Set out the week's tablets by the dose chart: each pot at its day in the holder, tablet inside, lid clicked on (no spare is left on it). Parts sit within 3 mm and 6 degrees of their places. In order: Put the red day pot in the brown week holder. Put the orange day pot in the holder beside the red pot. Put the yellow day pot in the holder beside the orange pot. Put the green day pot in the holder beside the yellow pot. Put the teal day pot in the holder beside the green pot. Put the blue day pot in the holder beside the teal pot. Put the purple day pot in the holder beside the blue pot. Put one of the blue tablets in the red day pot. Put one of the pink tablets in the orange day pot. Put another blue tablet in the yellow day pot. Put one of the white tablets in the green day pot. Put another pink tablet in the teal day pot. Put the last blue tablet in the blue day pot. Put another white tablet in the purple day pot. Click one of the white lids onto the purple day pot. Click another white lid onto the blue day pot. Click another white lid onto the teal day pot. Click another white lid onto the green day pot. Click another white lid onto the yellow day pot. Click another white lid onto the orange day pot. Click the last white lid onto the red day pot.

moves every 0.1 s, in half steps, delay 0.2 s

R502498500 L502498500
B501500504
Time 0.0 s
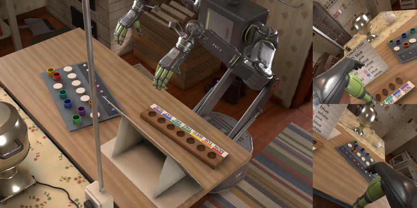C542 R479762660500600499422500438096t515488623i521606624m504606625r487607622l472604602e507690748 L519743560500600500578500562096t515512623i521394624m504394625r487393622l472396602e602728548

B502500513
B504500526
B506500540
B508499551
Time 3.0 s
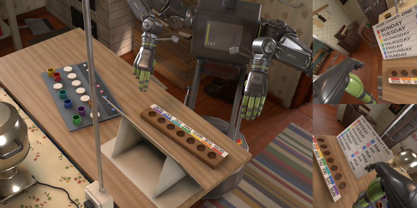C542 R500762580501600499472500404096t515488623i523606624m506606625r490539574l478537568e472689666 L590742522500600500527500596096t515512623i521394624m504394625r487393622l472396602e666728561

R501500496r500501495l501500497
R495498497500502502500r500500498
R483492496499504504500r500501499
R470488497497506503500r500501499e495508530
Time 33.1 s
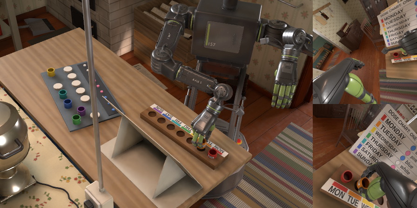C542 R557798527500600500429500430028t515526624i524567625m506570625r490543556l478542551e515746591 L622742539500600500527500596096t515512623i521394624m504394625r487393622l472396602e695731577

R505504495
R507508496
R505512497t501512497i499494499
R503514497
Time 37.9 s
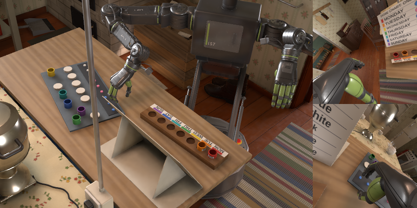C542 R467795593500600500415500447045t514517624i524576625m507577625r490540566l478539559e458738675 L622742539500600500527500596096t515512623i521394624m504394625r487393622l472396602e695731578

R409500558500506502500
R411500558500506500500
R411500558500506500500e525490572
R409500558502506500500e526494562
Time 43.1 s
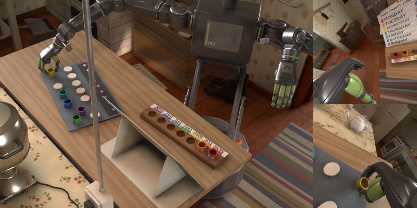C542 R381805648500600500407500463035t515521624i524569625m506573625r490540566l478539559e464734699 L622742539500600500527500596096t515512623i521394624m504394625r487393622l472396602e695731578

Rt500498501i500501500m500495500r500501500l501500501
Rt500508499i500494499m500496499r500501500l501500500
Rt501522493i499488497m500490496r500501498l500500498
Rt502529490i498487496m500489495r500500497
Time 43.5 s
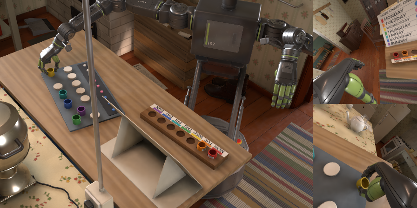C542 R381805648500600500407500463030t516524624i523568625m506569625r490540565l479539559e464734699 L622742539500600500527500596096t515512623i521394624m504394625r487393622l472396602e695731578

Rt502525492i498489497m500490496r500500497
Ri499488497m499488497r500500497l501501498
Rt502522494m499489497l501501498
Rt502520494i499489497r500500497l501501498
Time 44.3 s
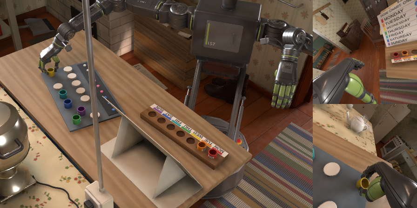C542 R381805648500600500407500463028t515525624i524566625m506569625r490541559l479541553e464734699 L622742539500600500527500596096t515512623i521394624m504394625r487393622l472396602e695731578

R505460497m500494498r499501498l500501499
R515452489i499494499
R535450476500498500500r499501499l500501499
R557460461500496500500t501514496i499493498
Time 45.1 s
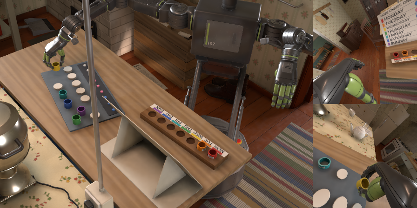C542 R395791639500600500408500461028t515525624i524566625m506569625r489543556l478542551e468733706 L622742539500600500527500596096t515512623i521394624m504394625r487393622l472396602e695731578

R592500437500496498500
R593500435500494498500
R593500435500494498500t502520495i499490498
R592500437500494498500
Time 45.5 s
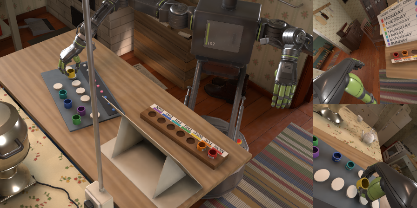C542 R415791625500600500410500457028t515525624i523566625m506569625r489543556l478542551e467732705 L622742539500600500527500596096t515512623i521394624m504394625r487393622l472396602e695731578

R592500437500494500500
R592500437500494500500
R592500437500494498500t502516496i499491498m500492498
R590500436500494498500t501514496i499492498m500493498
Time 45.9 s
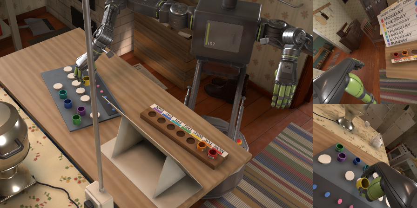C542 R435791612500600500411499453028t515525624i524566625m506569625r489543556l478542551e463733697 L622742539500600500527500596096t515512623i521394624m504394625r487393622l472396602e695731578

R590500436t501513497i499493498m500494498
R592500437500494500500t501512497i499494498
R592500437500494500500t501511497m500495498
R592500437502494500500e488512417
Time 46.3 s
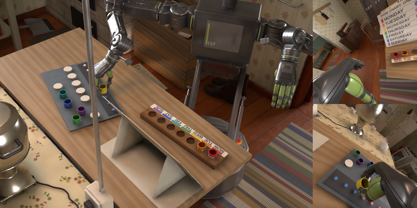C542 R455791598500600500413500450028t515525624i524566626m506569625r489543556l478542551e459737682 L622742539500600500527500596096t515512623i521394624m504394625r487393622l472396602e695731578

R592500437502494500500t501513497m500494498e494506410
R592500437500494500500t502516496i498492498m500493498
R592502437500496498500t502518495i498491497m500492497
R590500436500496498500t502519495
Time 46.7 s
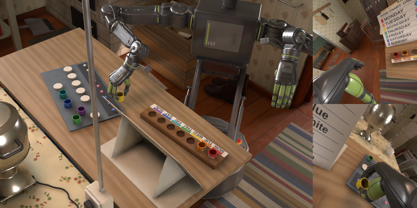C542 R475791585500600500416500446028t515525624i524566625m507569625r489543556l478542551e458739660 L622742539500600500527500596096t515512623i521394624m504394625r487393622l472396602e695731578

R590500436500494500500
R592500437500494500500t502520495m499491498
R592500437500494500500t502520494i499490497m499491497e537504410
R592500437500494500500e547500411
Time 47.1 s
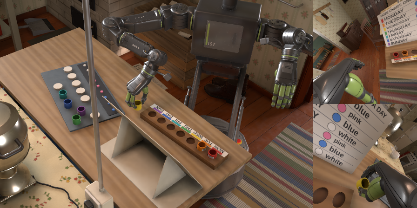C542 R495791571500600500418500443028t515525624i523566625m507569625r489543556l478542551e464742636 L622742539500600500527500596096t515512623i521394624m504394625r487393622l472396602e695731578

R590500436500496500500t502519495m500491497e555504415
R592502439500496500500e556506423
R592502439498494500500e561506431
R592502437498494500500t502517496i499491498m500492498e566502434
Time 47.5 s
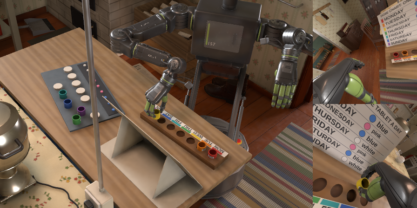C542 R515791558500600501420501440028t515525624i524566625m506569625r489543556l478542551e477743615 L622742539500600500527500596096t515512623i521394624m504394625r487393622l472396602e695731578

R590502436500494500500i499492498
R585502441500494500500t501516496m500493498
R575504447t501515496
R560514459498498500500t501514496i498493498
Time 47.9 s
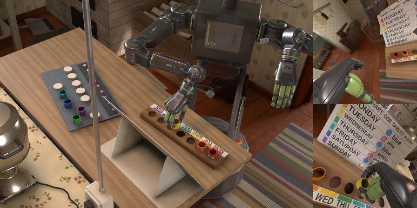C542 R535791545500600501423501437028t516525624i524566625m506569625r489543556l478542551e494744600 L622742539500600500527500596096t515512623i521394624m504394625r487393622l472396602e695731578

R542524471t501513497m500494498
R523528481
R511526490
R503518497t501514496
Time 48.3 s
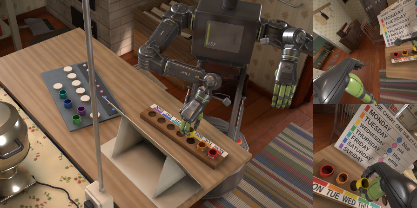C542 R547794537501600500423501436028t516525624i523567625m506569625r489543556l478542551e504746595 L622742539500600500527500596096t515512623i521394624m504394625r487393622l472396602e695731577

hold
Rt501515496m500493498
Rt501516496i499492498
Rt501517496i499491498m500492497
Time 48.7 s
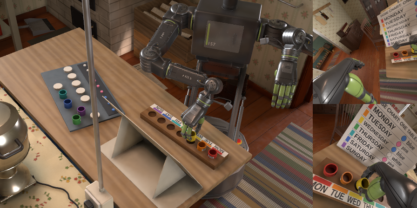C542 R547797537501600500423500436028t516525624i523567625m506569625r489543556l478542551e504748595 L622742539500600500527500596096t515512623i521394624m504394625r487393622l472396602e695731577

hold
hold
R500504498
Rt501516496i499492498m499493498
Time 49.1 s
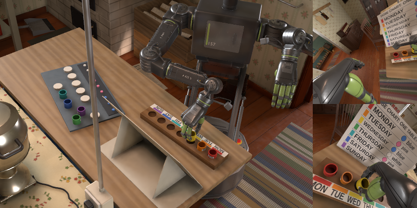C542 R547797537501600500423500436028t515525624i523566625m507569625r489543556l478542551e504748595 L622742539500600500527500596096t515512623i521394624m504394625r487393622l472396602e695731577

Rt501515496i499493498
Rt501514496m500494498
hold
Rt501514497
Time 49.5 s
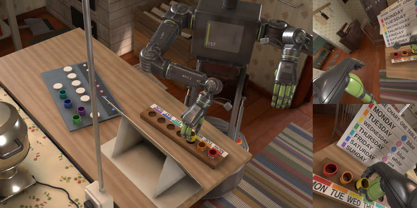C542 R547797537501600500423500436028t515525624i523566625m506569625r489543556l478542551e504748596 L622742539500600500527500596096t515512623i521394624m504394625r487393622l472396602e695731577

Rt501515496m500493498
Rt501516496i499492498
hold
R501502496
hold
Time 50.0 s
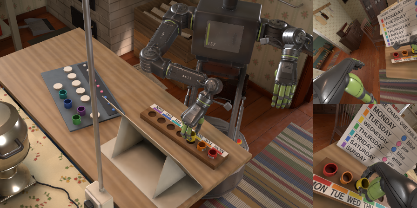C542 R547797537501600500423500436028t515525624i523566625m506569625r489543556l478542551e504748596 L622742539500600500527500596096t515512623i521394624m504394625r487393622l472396602e695731577

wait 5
R503504497
R503506495e496494501
R503510495
R503510497
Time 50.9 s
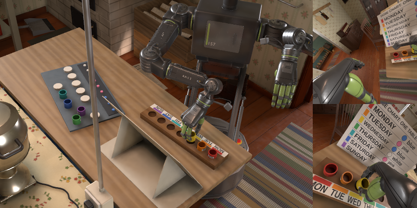C542 R547798536501600500423500436028t515525624i523566625m506569625r489543556l478542551e504748595 L622742539500600500527500596096t515512623i521394624m504394625r487393622l472396602e695731577

R502512499
R500512498
R500512498
R500512498
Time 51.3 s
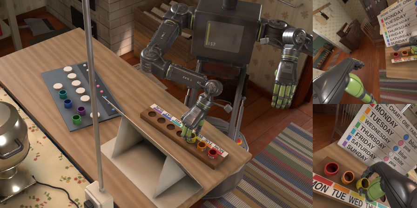C542 R547800536501600500423500436028t515525624i523566625m506569625r489543556l478542551e504749595 L622742539500600500527500596096t515512623i521394624m504394625r487393622l472396602e695731577

R501512496
R501510496
hold
hold
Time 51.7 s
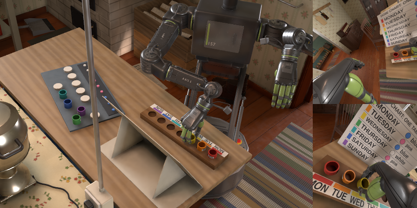C542 R547802536501600500423500436028t515525624i523566625m506569625r489543556l478542551e504750596 L622742539500600500527500596096t515512623i521394624m504394625r487393622l472396602e695731577

Rt501512497i500494498m500495498
Rt500504499i500498499m500498499
Rt500499500i500501500m500501500
Rt500497500i499503500m500503500
Rt500495500i499505500m500505500
